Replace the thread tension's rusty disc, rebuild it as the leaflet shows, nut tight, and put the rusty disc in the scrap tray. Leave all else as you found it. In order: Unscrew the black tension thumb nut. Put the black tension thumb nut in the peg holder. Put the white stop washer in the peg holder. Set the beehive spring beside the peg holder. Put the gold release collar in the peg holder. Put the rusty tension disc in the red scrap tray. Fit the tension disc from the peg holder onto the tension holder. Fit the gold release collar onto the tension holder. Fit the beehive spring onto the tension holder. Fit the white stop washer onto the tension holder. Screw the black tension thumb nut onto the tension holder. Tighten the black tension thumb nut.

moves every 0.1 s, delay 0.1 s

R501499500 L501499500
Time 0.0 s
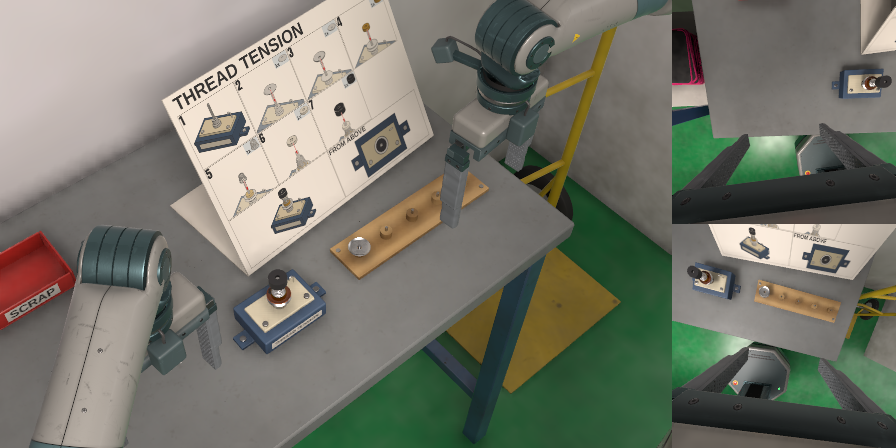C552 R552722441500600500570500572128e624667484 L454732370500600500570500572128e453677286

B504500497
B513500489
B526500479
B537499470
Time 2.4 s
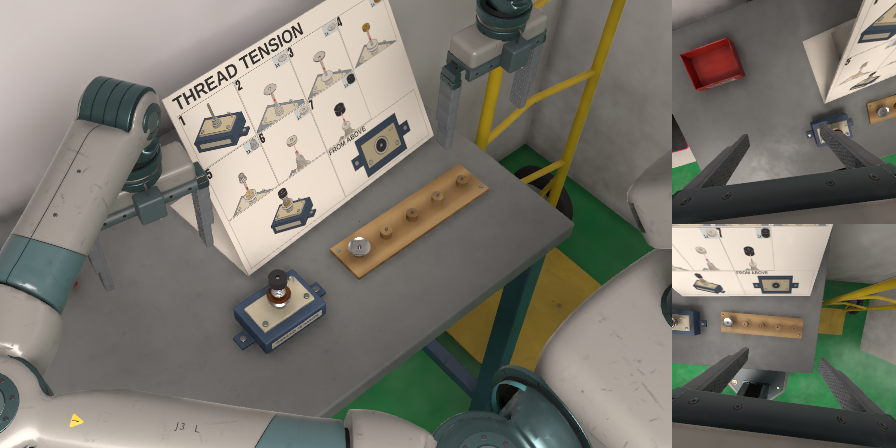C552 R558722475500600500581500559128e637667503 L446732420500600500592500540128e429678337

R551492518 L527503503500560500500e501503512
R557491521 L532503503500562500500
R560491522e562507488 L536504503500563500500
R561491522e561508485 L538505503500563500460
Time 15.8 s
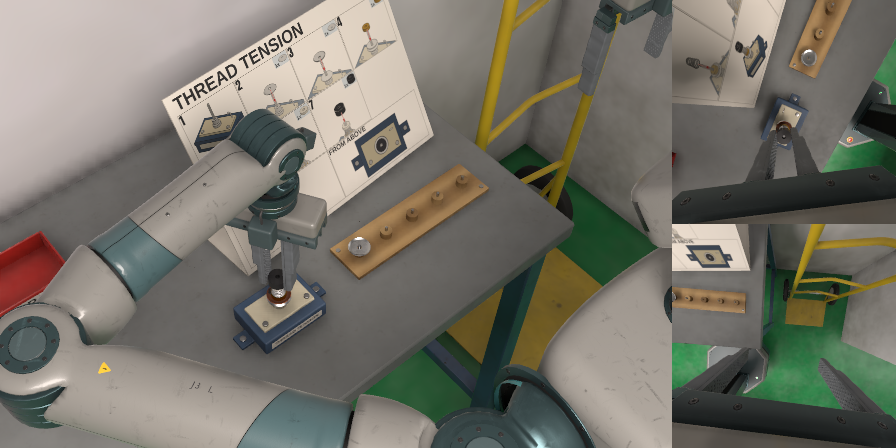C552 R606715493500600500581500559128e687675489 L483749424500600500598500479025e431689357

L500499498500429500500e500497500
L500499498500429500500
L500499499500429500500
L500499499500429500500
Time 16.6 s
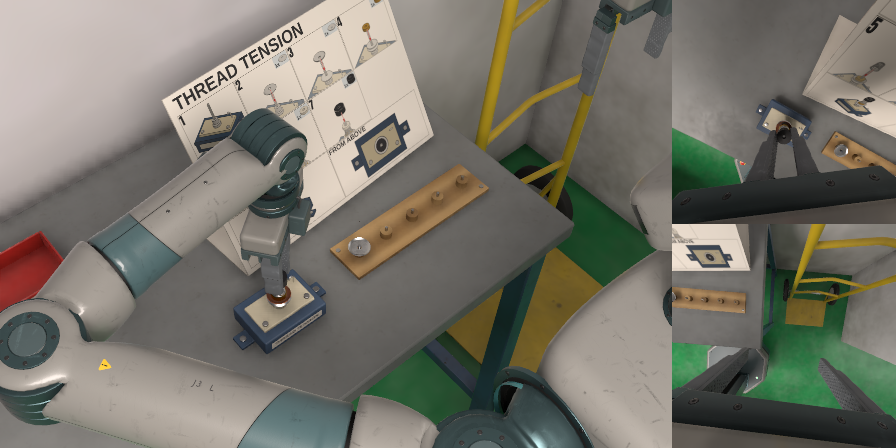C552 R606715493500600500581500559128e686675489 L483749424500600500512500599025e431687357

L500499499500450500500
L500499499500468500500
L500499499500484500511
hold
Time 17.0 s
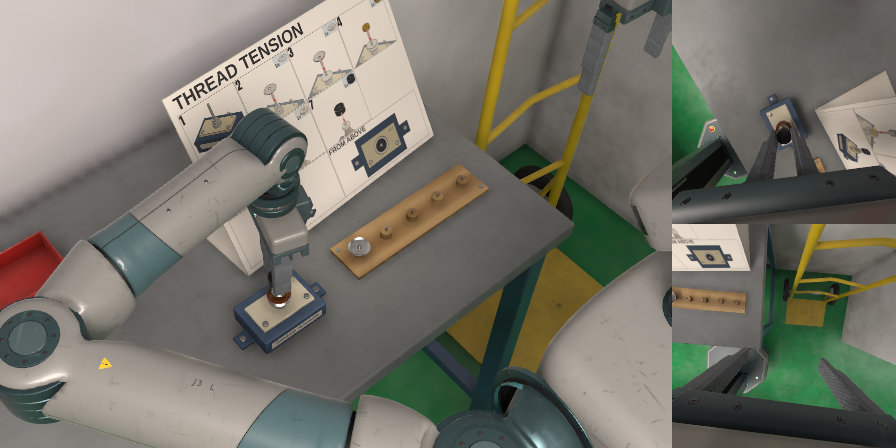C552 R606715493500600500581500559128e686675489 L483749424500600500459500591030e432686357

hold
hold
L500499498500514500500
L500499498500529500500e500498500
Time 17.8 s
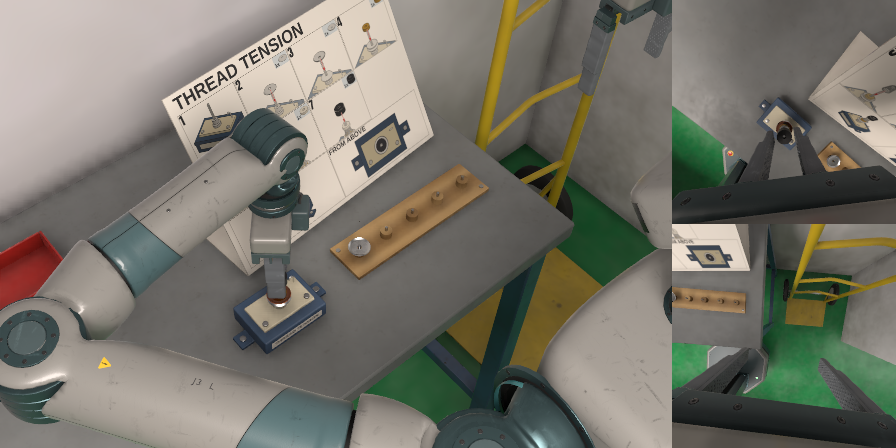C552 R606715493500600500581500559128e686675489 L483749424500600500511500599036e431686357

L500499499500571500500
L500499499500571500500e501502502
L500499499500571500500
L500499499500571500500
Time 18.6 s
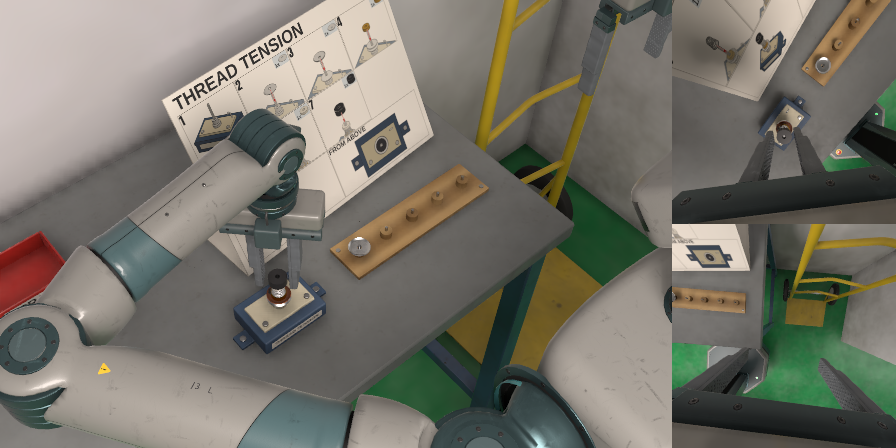C552 R606715493500600500581500559128e686675489 L483749424500600500595500470036e431689357

L500499498500571500500
L500499498500571500500e500502500
L500499499500571500500
L500499499500571500500
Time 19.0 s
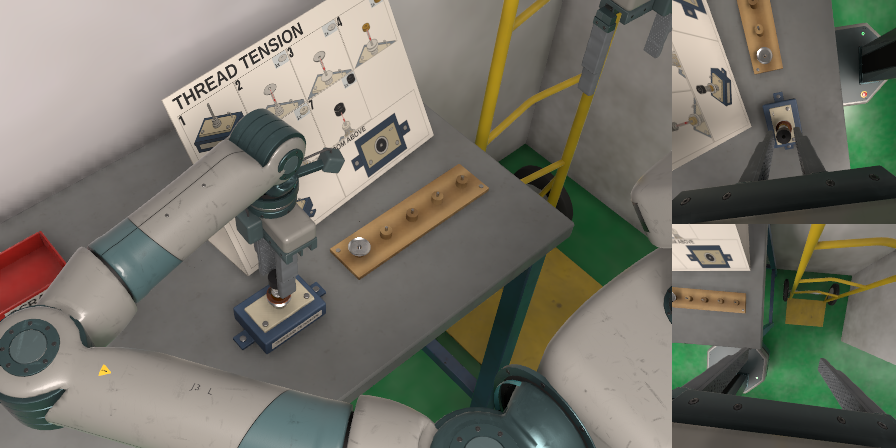C552 R606715493500600500581500559128e686675489 L483749424500600500551500414036e431690357

L500499499500571500500
L500499499500570500500e500501501
L500499499500570500500
L500499499500571500500
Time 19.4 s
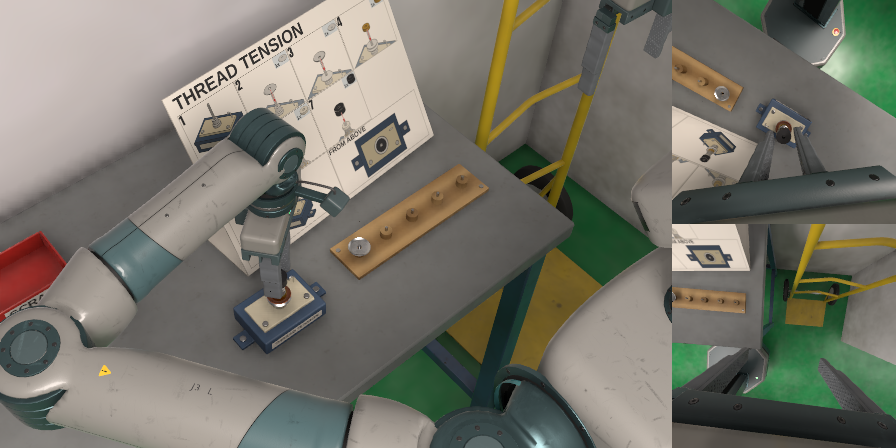C552 R606715493500600500581500559128e687675489 L483749424500600500471500404036e431690357

L500500499500571500500
L500500499501571500500
L500500499501571500500e500501500
L500499499500569500500
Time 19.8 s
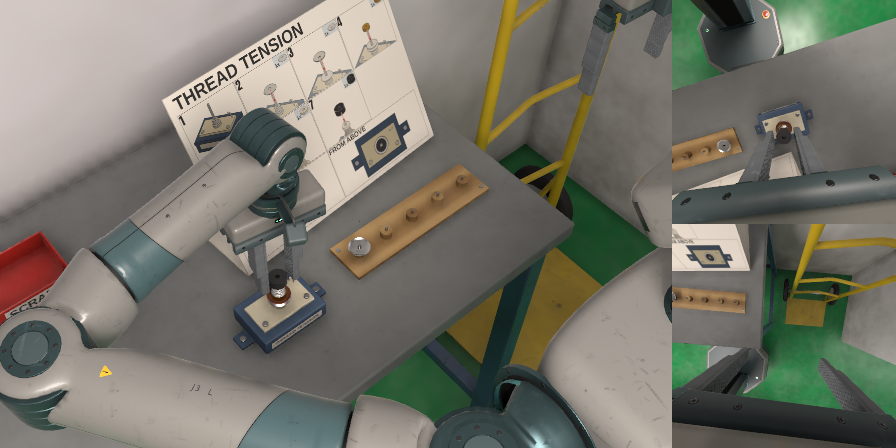C552 R606715493500600500581500558128e687675489 L483749424500600500410500457036e432691357

L500499499500561500500
L500499499500550500500
L500499499500532500500
L500499498500516500500
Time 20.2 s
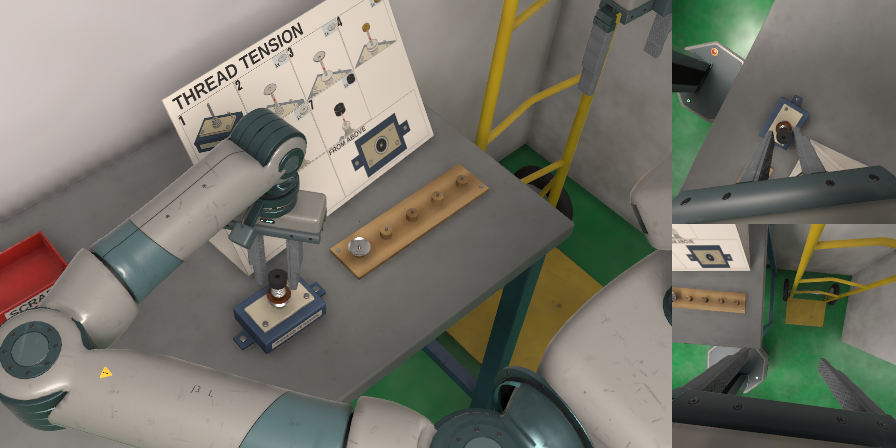C552 R606715493500600500581500559128e686675489 L483749424500600500403500525036e432691357

hold
L500500499500501500464
L500500499
hold
hold
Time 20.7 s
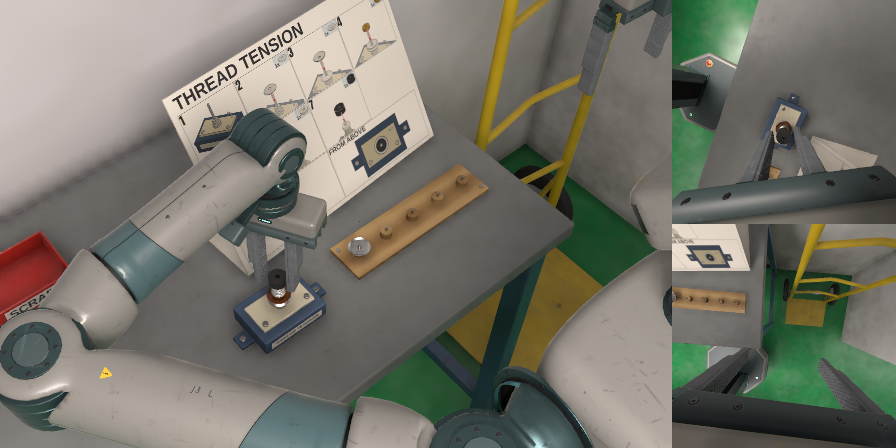C552 R606715493500600500581500559128e686675489 L483749424500600500406500533036e432692357

hold
L500499499
hold
hold
L500499499500486500500
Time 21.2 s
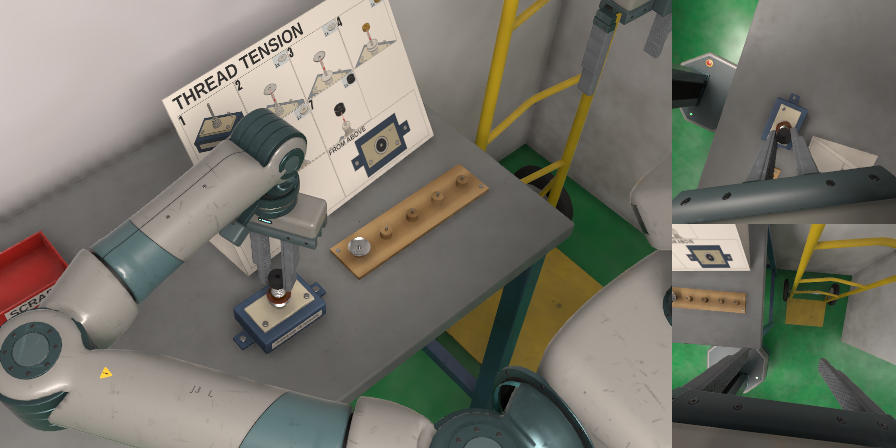C552 R606715493500600500581500559128e686675489 L483749424500600500406500533025e432692357

L500499499500471500500
L500499499501453500500
L500499499501441500500e501497501
L500499499501433500500
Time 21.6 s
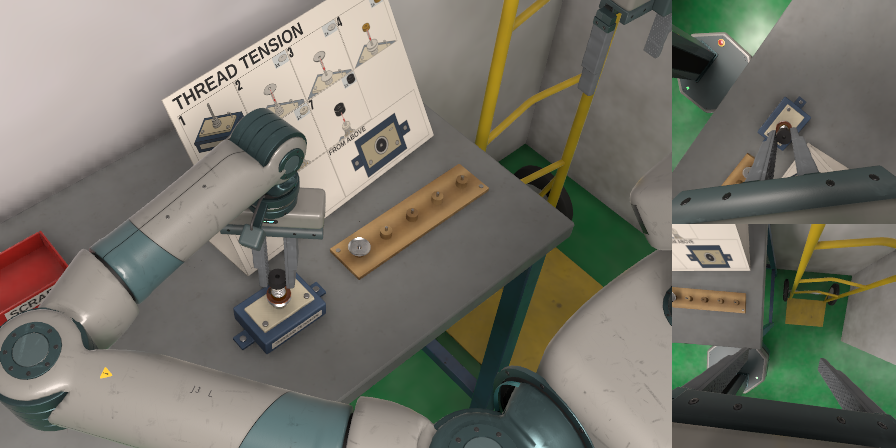C552 R606715493500600500581500559128e686675489 L483749424500600500400500497025e432692357

L500499499500430500500
L500499499500429500500
L500499499500429500500e500497501
L500499499500429500500
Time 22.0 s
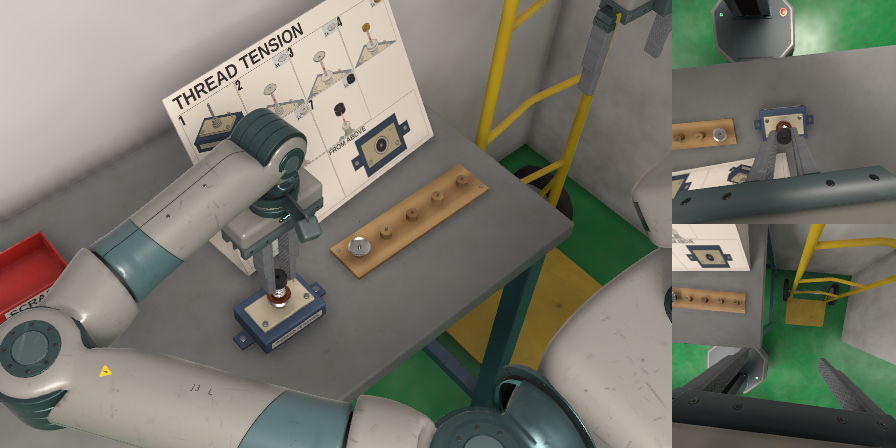C552 R606715493500600500581500559128e687675489 L483749424500600500433500425025e432691357

L500499499500429500500
L500499499500429500500
L500499499501429500500e500496499
L500499499501429500500
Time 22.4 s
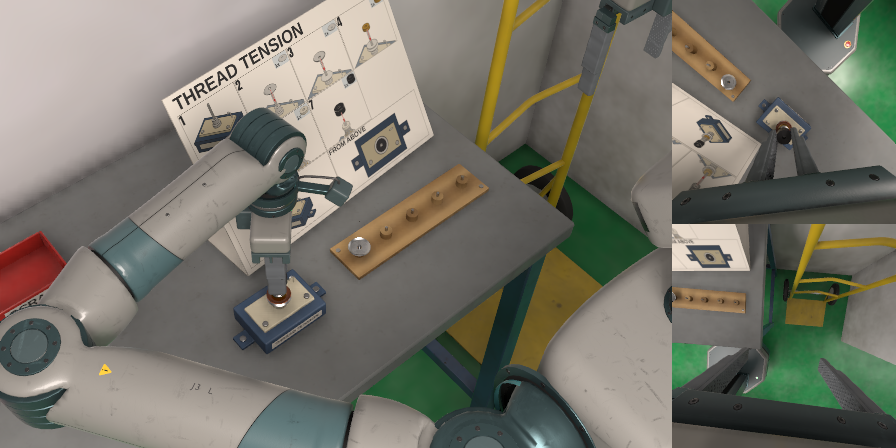C552 R606715493500600500581500558128e686675489 L483749424500600500510500401025e431690357

L500499499500429500500
L500499498500429500500
L500499498500429500500
L500499498500429500500e501495501
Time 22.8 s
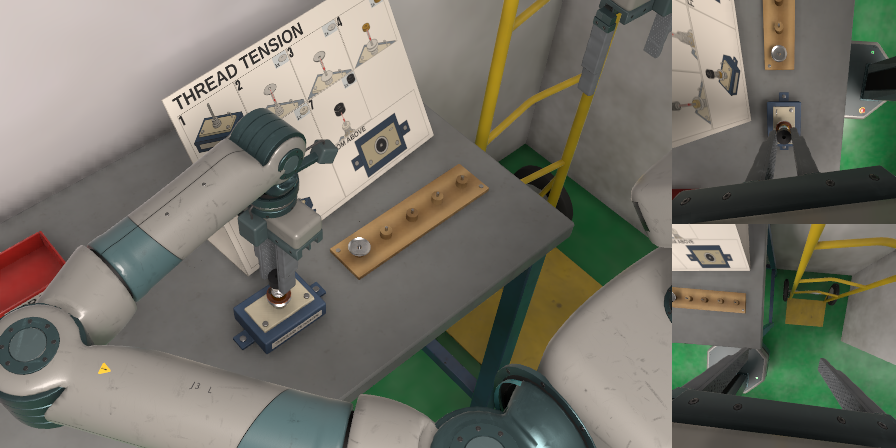C552 R606715493500600500581500559128e687675489 L483749424500600500581500441025e431689357

L500499498500429500500
L500499498500429500500
L500499498500429500500
L500499498500429500500
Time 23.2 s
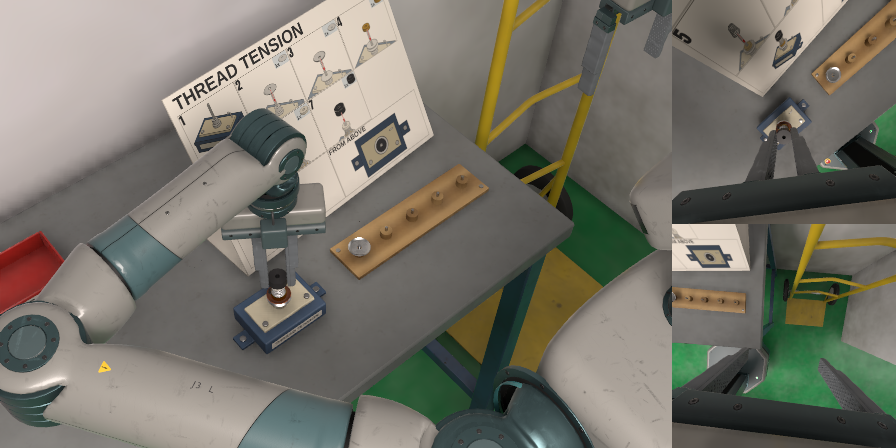C552 R606715493500600500581500558128e686675489 L483749424500600500598500520025e431688356

L500499498500430500500
L500499498500430500500
L500498498500429500500e501495502
L500498498500429500500
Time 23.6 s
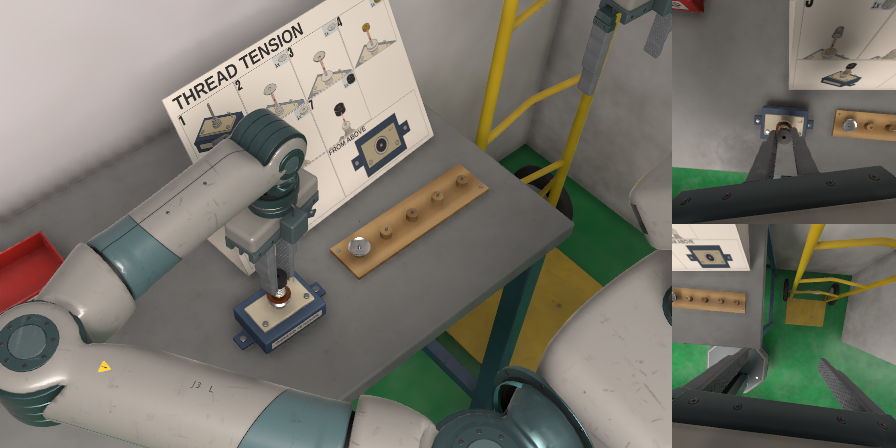C552 R606715493500600500581500559128e686675489 L483749424500600500552500586025e431688356

L500498498500430500500
L500499499500438500500
L500499499500450500500
L500499499500468500500
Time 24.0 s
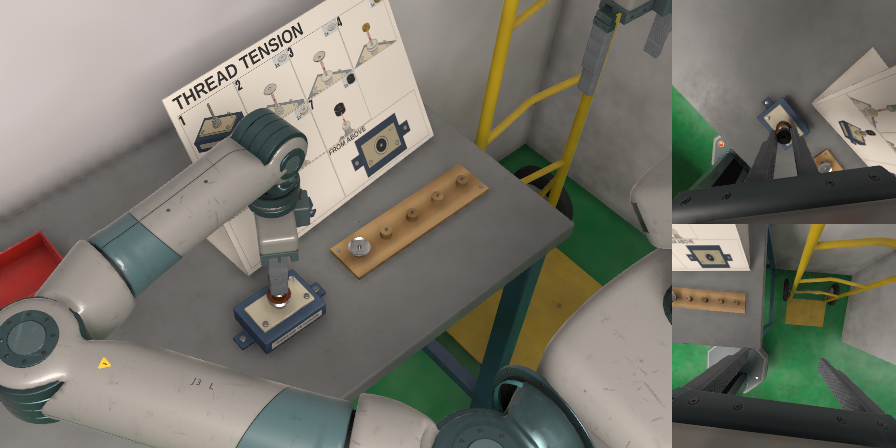C552 R606715493500600500581500559128e686675489 L483749424499600500476500597025e431686357

L500499499500484499511
hold
hold
L500499499500500500500
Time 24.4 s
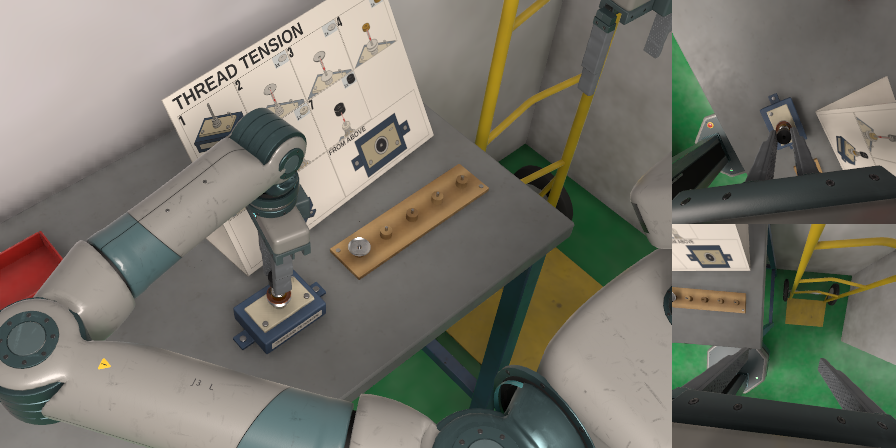C552 R606715493500600500581500559128e686675489 L483749424500600500457500590025e431686356

hold
hold
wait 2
L500499498500514500500
L500499498500529500500e500499500
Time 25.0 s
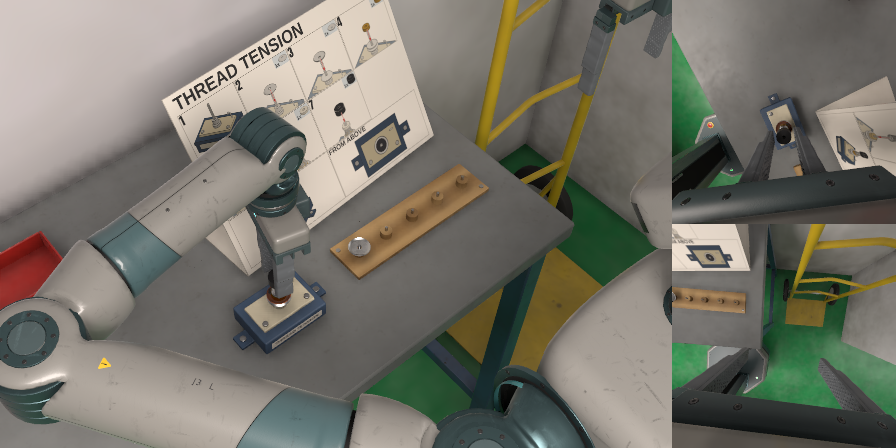C552 R606715493500600500581500559128e686675489 L483749424500600500457500590036e431686357

L500499498500548500500
L500499499500560500500
L500499499500567500500
L500499499500570500500e500503501
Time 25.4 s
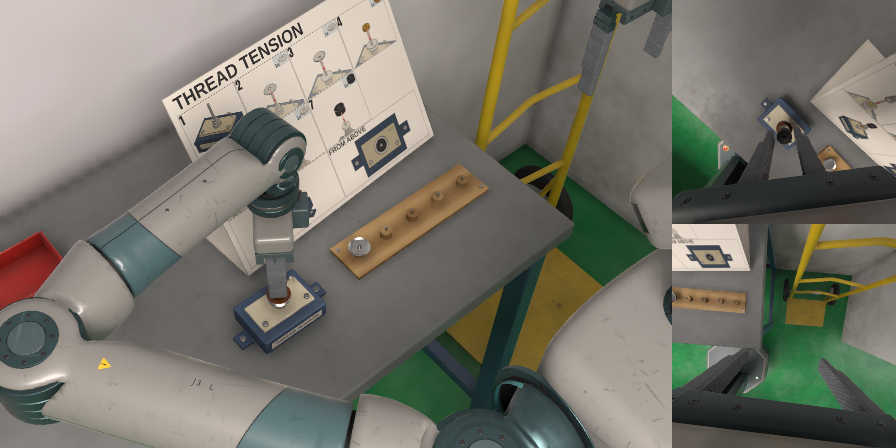C552 R606715493500600500581500559128e686675489 L483749424500600500501500600036e431686356

L500500499500570500500
L500499499500571500500
L501500499500571500500
L500499499500571500500e501501502
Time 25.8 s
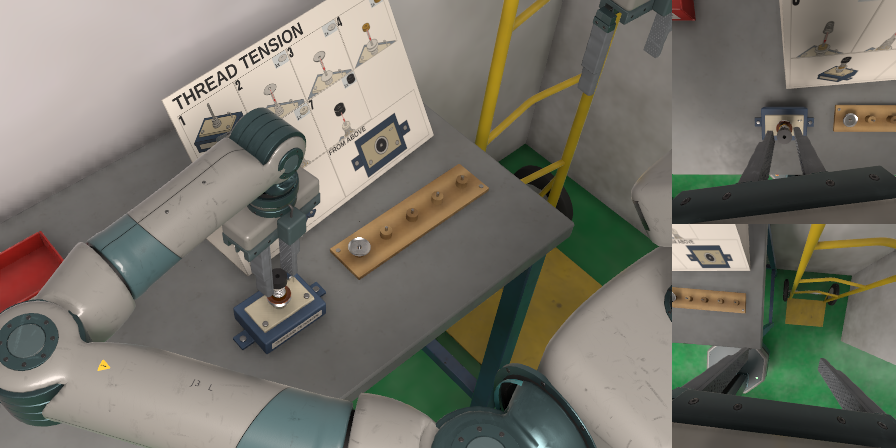C552 R606715493500600500581500559128e687675489 L483749424500600500581500559036e431688357

L500499499500571500500
L500499499500571500500
L500499499500571500500
L500500499500571500500
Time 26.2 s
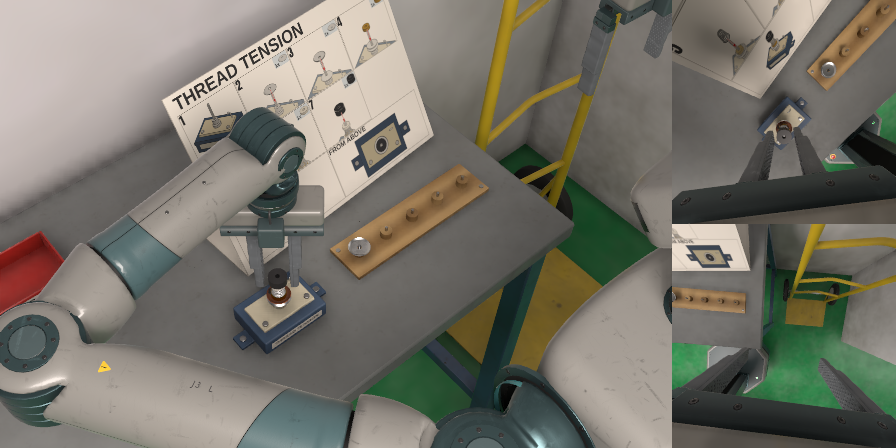C552 R606715493500600500581500559128e686675489 L483749424500600500598500480036e431688357

L500500499500571500500e500503501
L500499499500571500500
L500499499501570500500
L500499499501570500500
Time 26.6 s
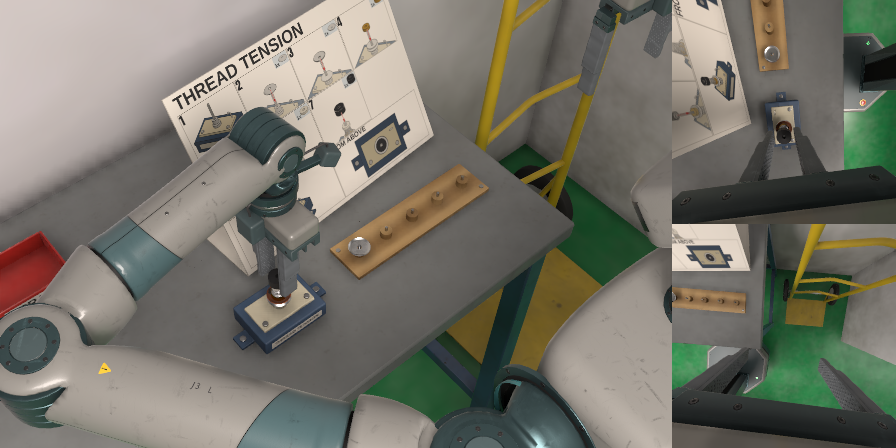C552 R606715493500600500581500559128e686675489 L483749424500600499559499420036e431689357

L500499499501571500500e500502501
L500499499500571501500
L500499499500571501500
L500499499500571500500
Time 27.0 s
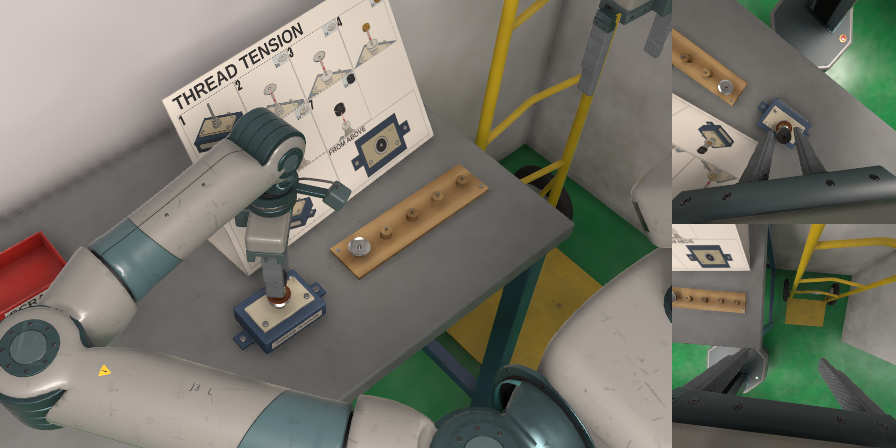C552 R606715493500600500581500559128e686675489 L483749424500600500481500402036e431690357

L500499498500571500500e500502500
L500500498500571500500
L500500498500571500500
L500500499500569500500
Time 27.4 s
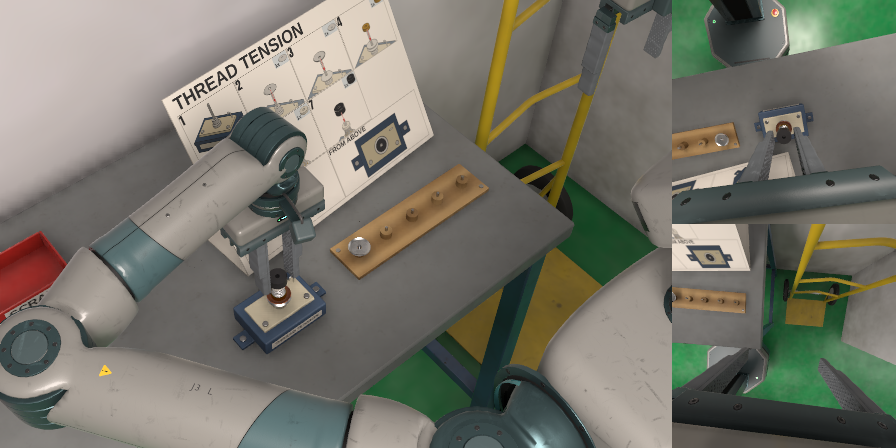C552 R606715493500600500581500559128e686675489 L483749424500600500414500448036e432691357

L500499499500561500500
L500499499500550500500
L500499499500532500500
L500499499500516500500
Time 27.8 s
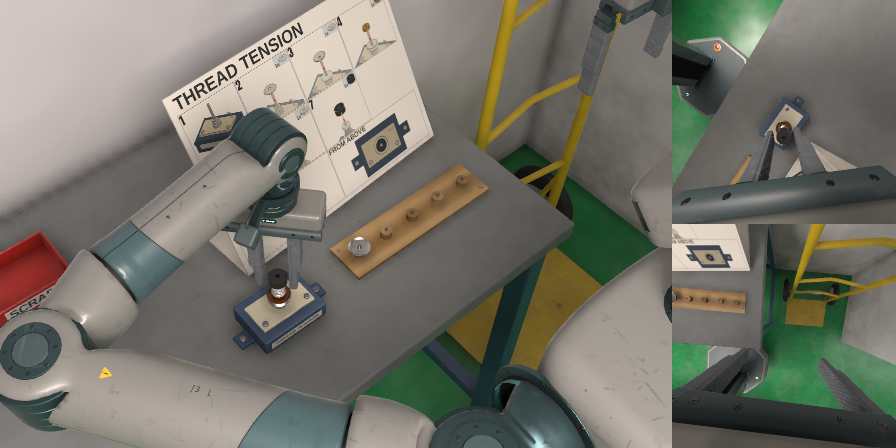C552 R606715493500600500581500559128e686675489 L483749424500600500402500519036e432692357

hold
L500499499500501500464
hold
hold
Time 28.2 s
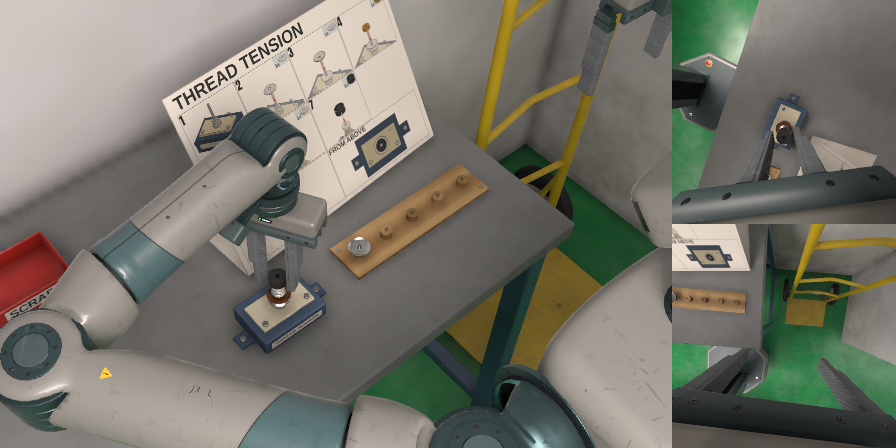C552 R606715493500600500581500559128e687675489 L483749424500600500406500533025e432692357

hold
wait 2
L500499499500486500500e499497499
L500499499500471500500
L500499499500452500500
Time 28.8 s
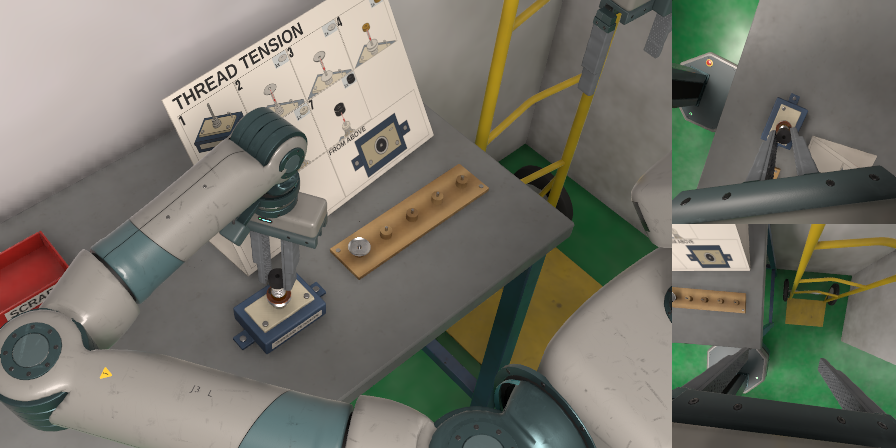C552 R606715493500600500581500559128e687675489 L483749424500600500405500530025e432692357

L500499499501440500500
L500499499501433500500e500496500
L500499499501430500500
L500499499500430500500
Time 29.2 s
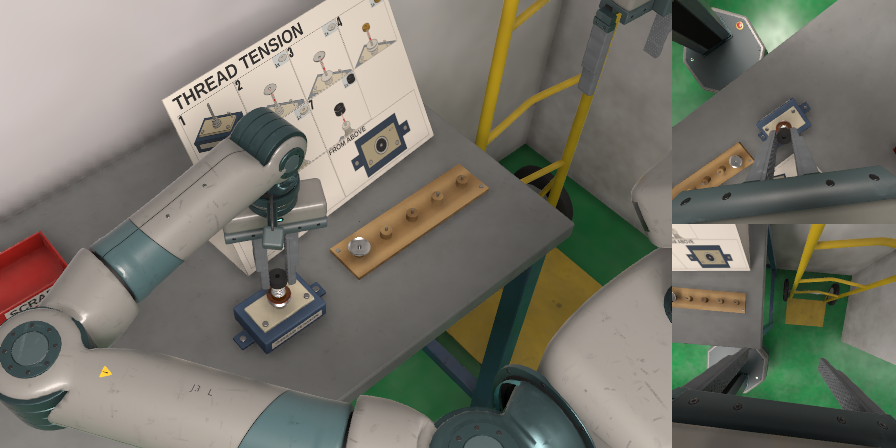C552 R606715493500600500581500559128e686675489 L483749424500600500409500458025e432690357

L500499499500429500500
L500499499500429500500
L500499499501429500500
L500499499501429500500e501495500
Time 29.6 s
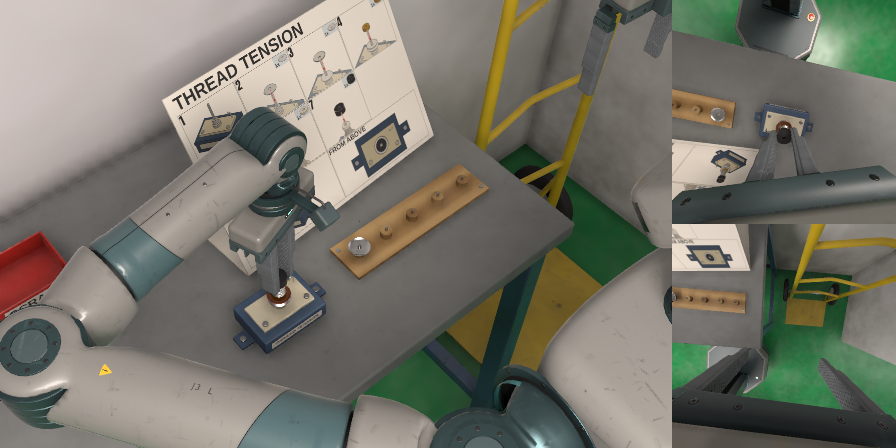C552 R606715493500600500581500559128e686675489 L483749424500600500460500408025e432690357

L500499499501429500500
L500499499500429500500
L500499499500429500500
L500499499500429500500
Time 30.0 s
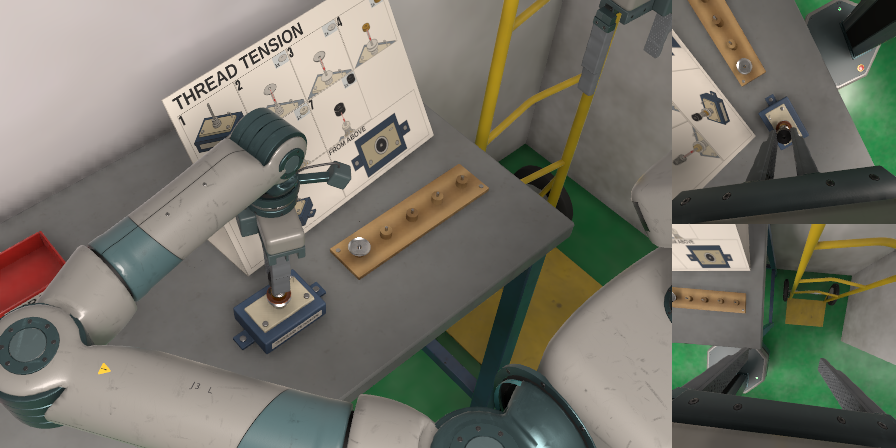C552 R606715493500600500581500559128e687675489 L483749424500600500541500409025e431689357

L500499499500429500500
L500499499500429500500e500495500
L500499499500430500500
L500499499500429500500
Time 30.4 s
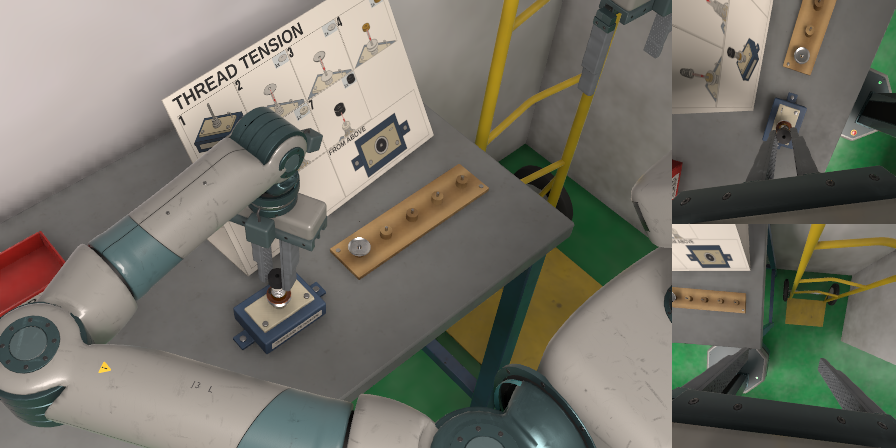C552 R606715493500600500581500559128e686675489 L483749424500600500595500469025e431689357

L500499499500429500500
L500499499501429500500
L500499499501429500500
L500499499500429500500
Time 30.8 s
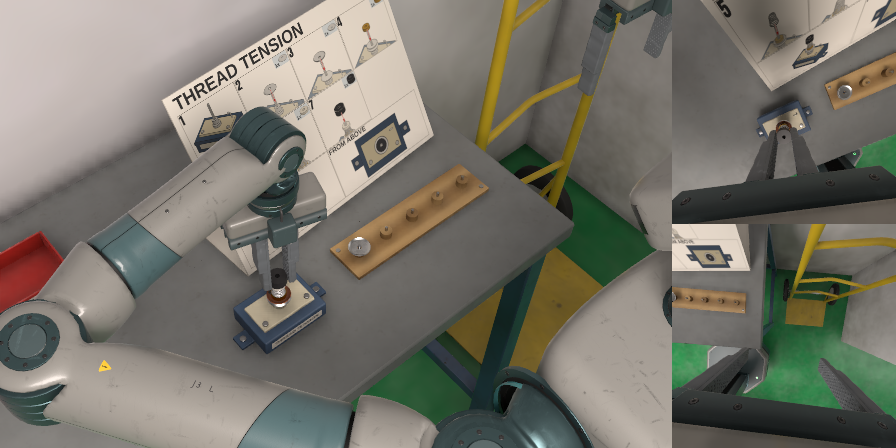C552 R606715493500600500581500559128e686675489 L483749424500600500587500549025e431687357

L500499499500429500500e500494500
L500499499500429500500
L500499499500431500500
L500499499500439500500
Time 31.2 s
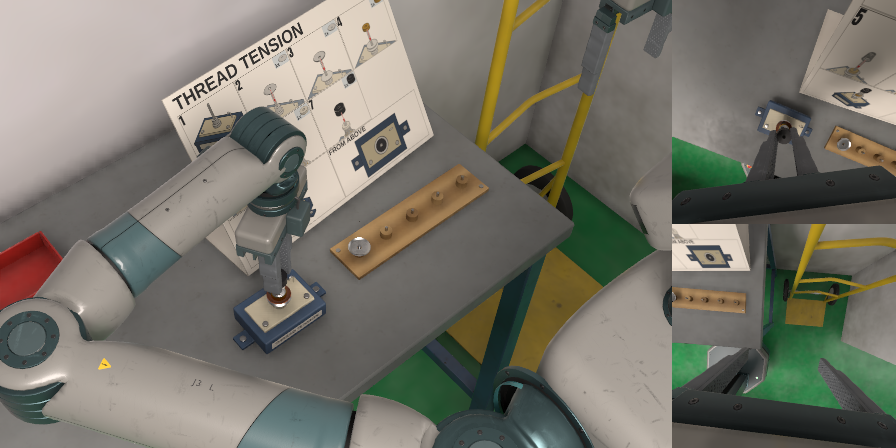C552 R606715493500600500581500559128e686675489 L483749424500600500522500598025e431686357

L500499499500450500500
L500499499501468500500
L500499499501484500512
hold
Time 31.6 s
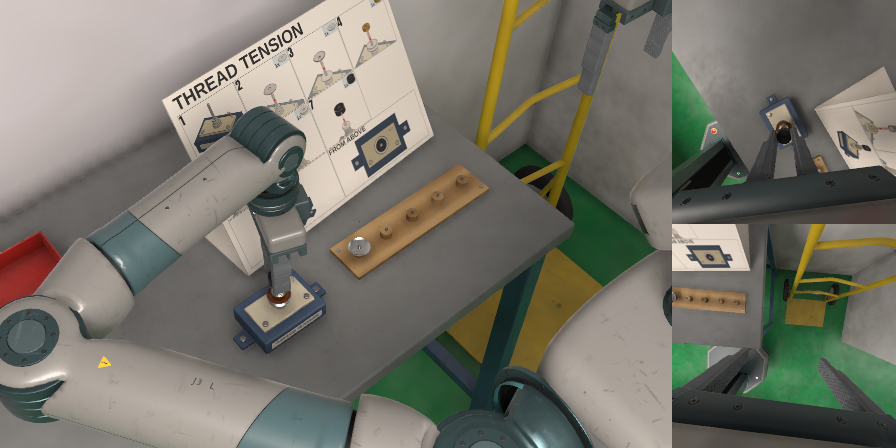C552 R606715493500600500581500559128e686675489 L483749424500600500461500592025e431685357

L500499498500499500500
hold
hold
hold
L500499499500514500500
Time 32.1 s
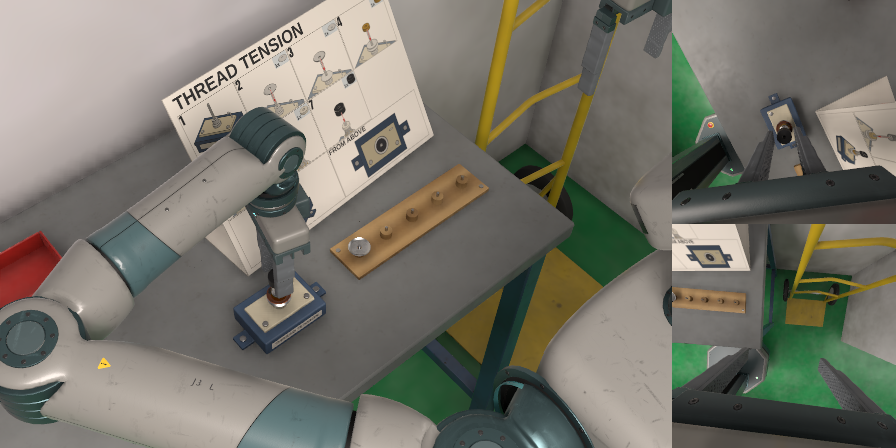C552 R606715493500600500581500559128e686675489 L483748424500600500457500590037e431685356

L500499499500529500500
L500500499500547500500
L500500499500559500500e500502501
L500500499500567500500
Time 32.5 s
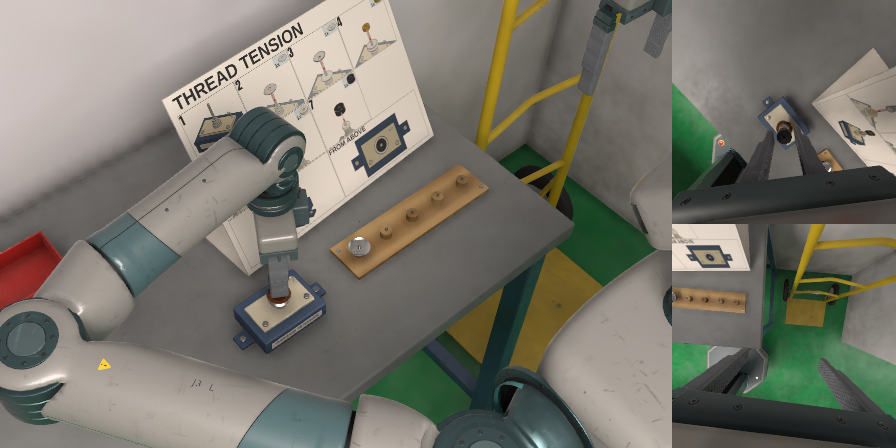C552 R606715493500600500581500559128e686675489 L483749424500600500501500600037e431686356

L500499499500570500500
L501500499500571500500
L500499499500571500500
L500499499500571500500e500503501
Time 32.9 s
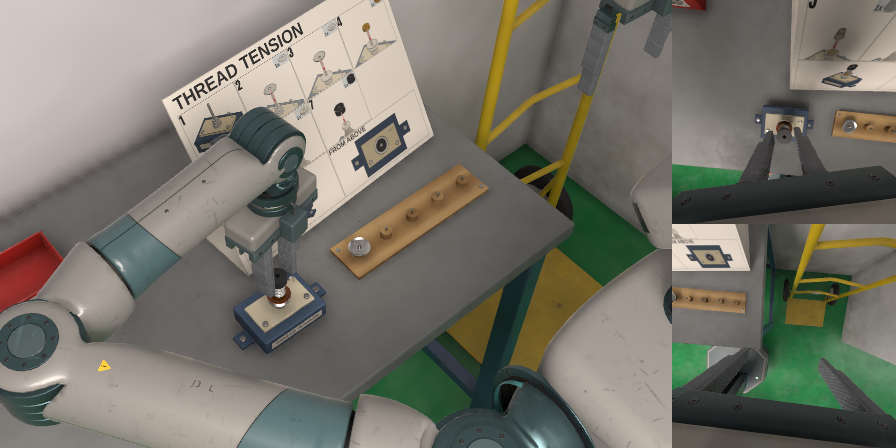C552 R606715493500600500581500559128e686675489 L483749424500600500574500567037e431688357

L500499499500571500500
L500500499500571501500
L500500499500571501500e500501501
L500500499500571500500
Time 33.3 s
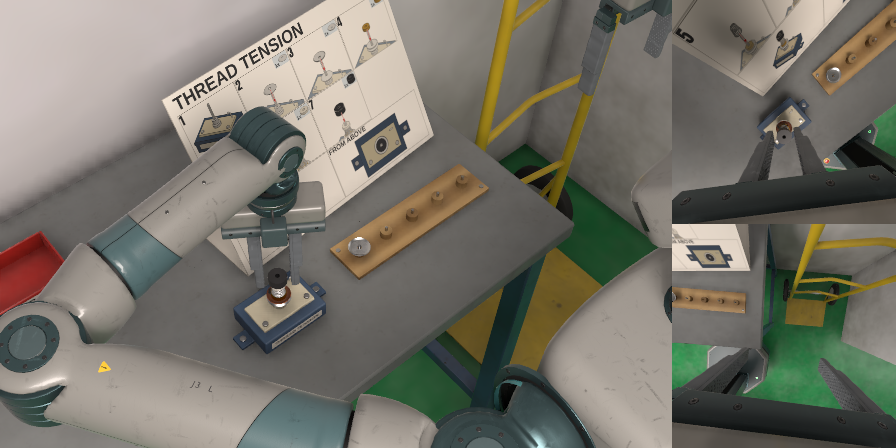C552 R606715493500600500581500558128e686675489 L483749424500600500600500490037e431688357

L500499499500571500500
L500499498500571500500
L500499498500571500500
L500500499500570500500e500503501
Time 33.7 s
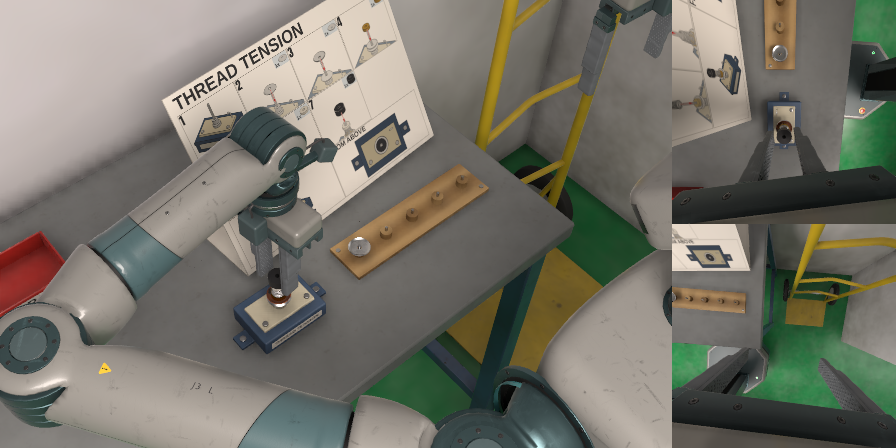C552 R606715493500600500581500559128e686675489 L483749424500600500567500426037e431689357

L500500499500570500500
L500500499500571500500
L500499499500571500500
L500499499500571500500e500501501
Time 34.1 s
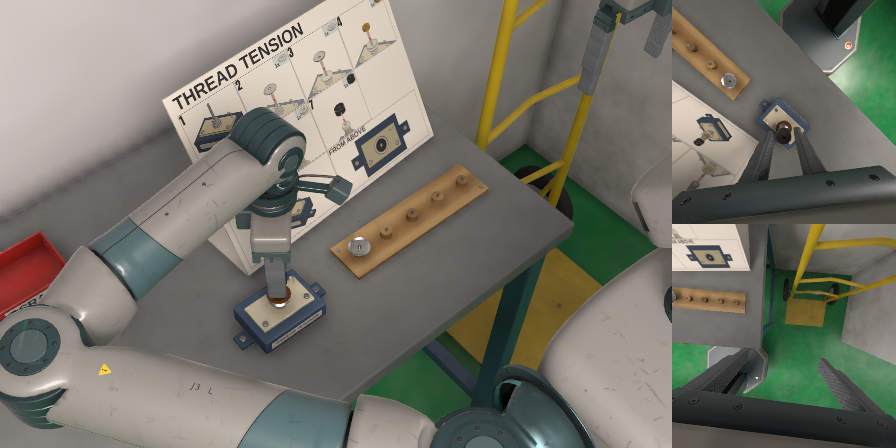C552 R606715493500600500581500559128e686675489 L483749424500600499491499400037e431690357

L500499499500571500500
L500499499501571500500
L500499499501571500500
L500500499500571500500
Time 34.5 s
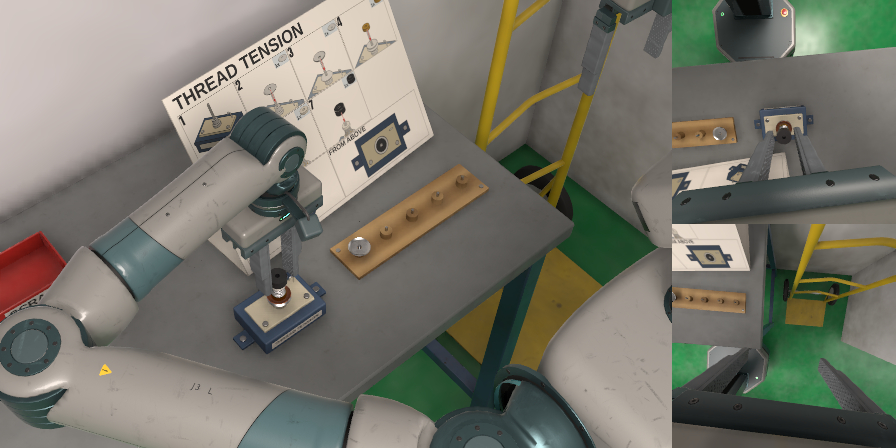C552 R606715493500600500581500559128e686675489 L483749424500600500420500440037e432690357

L500500499500569500500e501502502
L500500499500561500500
L500499499500550500500
L500499498500532500500
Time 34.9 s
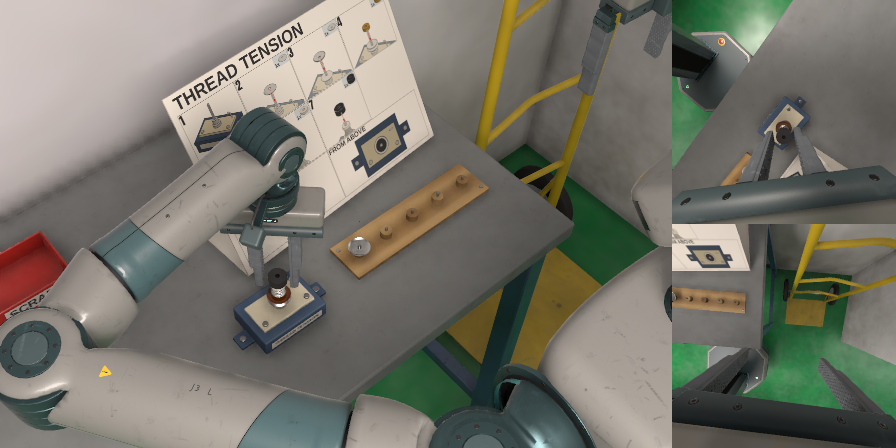C552 R606715493500600500581500558128e687675489 L483749424500600500401500513037e432691357

L500499498500516500500
hold
L500499499500501500464
hold
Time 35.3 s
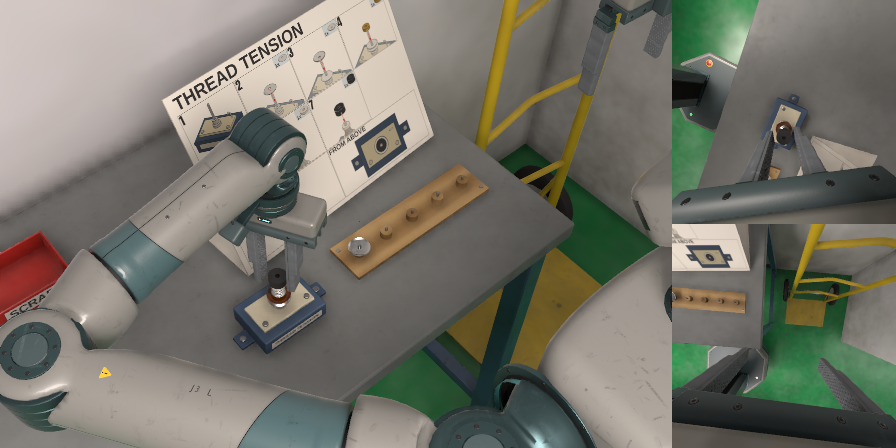C552 R606715493500600500581500559128e687675489 L483749424500600500406500533037e432692357

hold
hold
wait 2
L500499499500489500500
L500499499501476500500
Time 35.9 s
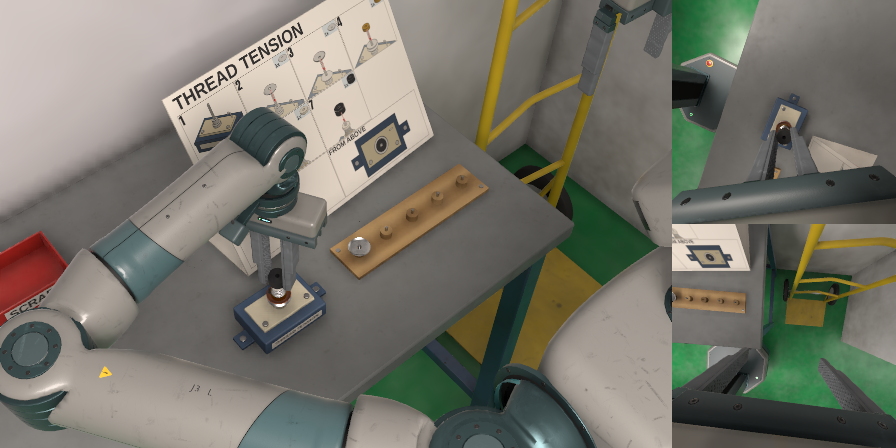C552 R606715493500600500581500559128e687675489 L483749424500600499406500533025e432692357

L500499499501459500500
L500499499501446500500e500497500
L500499499500438500500
L500499499500435500500
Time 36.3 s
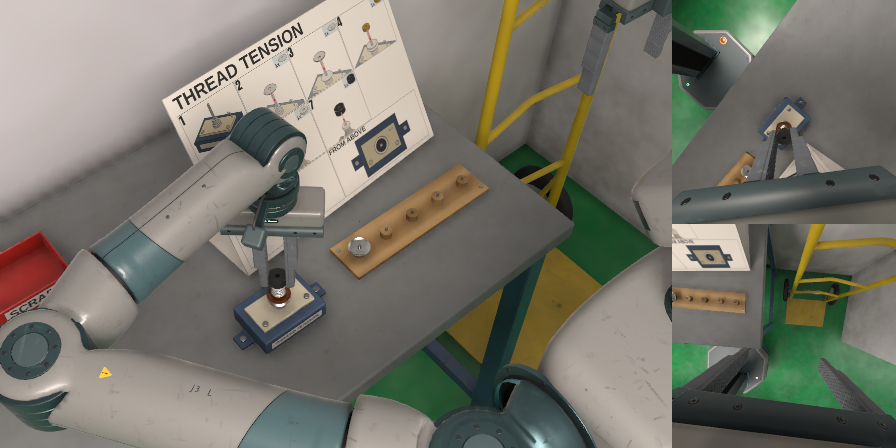C552 R606715493500600500581500559128e686675489 L483749424500600500401500485025e432691357

L500499499501434500500
L500499499501433500500
L500499499500433500500e499497500
L499499499500433500500
